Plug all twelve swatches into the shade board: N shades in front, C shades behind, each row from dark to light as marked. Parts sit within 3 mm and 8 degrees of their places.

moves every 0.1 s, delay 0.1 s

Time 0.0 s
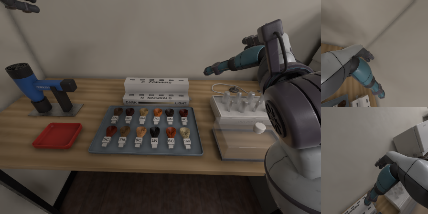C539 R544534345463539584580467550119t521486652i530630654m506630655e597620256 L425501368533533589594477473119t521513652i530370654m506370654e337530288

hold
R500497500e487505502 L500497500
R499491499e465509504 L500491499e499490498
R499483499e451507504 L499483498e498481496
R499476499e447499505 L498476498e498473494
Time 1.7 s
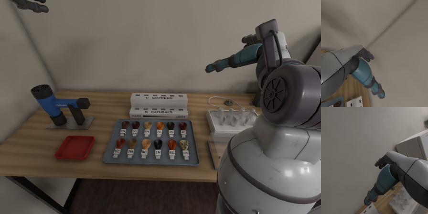C539 R547534351462539584580468551119t521486652i530630654m506630655e545635264 L428502374533532589594477473119t521513652i530370654m506370654e338519285

hold
hold
Lm500501500
Li498500500m500515501
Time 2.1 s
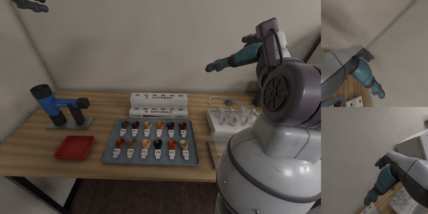C539 R547534351462539584580468551119t521486652i530630654m506630655e544635265 L428501374533532589594477473119t521513652i530370654m506370654e337520285

L500500500i495500500m500553484
R500500500 Li493500499m502569455
Li494500499m503552446
Lm502521462
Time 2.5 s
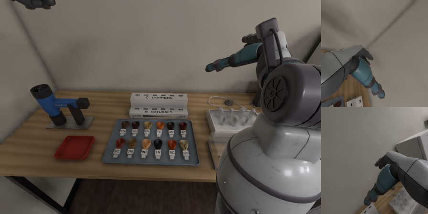C539 R547534351462539584580467551119t521486652i530630654m506630655e544635265 L428502374533532589594477473090t521514652i524371653m507436623e337519285

hold
Lm500501492
Lm500500494
hold
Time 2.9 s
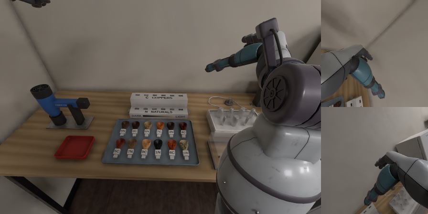C539 R547534351462539584580467551119t521486652i530630654m506630655e544635265 L428501374533532589594477473085t521514652i522371653m508446595e337519285

hold
Lt500498501i500509502
L501500500500500499500t500494501i500513502
L504501499500500495500t500491501i500514501
L507503498499500489500t500489501i500511500
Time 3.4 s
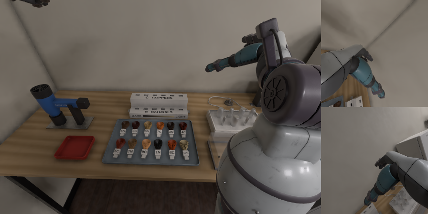C539 R547534351462539584580467551119t521486652i530630654m506630655e544635265 L428501374533532589593476473079t521512652i522379654m508446593e338519285

L510507497498500478500t500489501i500510500
L513512497497500469500i500510500
L516520498494498463500t500496498i500511500
L519526498490497461500t500494499i500511500
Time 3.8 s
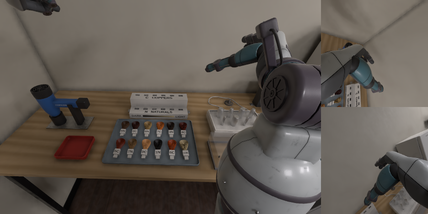C539 R547534351462539584580467551119t521486652i530630654m506630655e544635265 L432504373541523588583450474058t522498654i522394654m508446593e337525287

L521532497485495461500t500491499i500511500
L522536498481493463500t499490500i500511500
L521540499478490466500t500489500i501510500
L521542499475488469500t500489500i500504500
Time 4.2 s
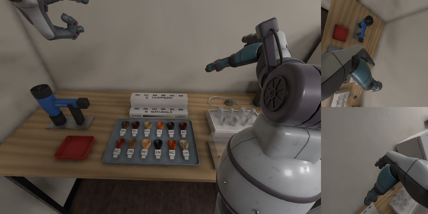C539 R547534351462539584580467551119t521486652i530630654m506630655e544635265 L441516372544515589543410493042t521489653i522408654m508446593e338533290

L520543499472485471500t500489500i500504500
L518542499470483472500t500489500
L517542499468481474500t500495500i500499500
L516542499466478477500t501495499i501508498m500500499
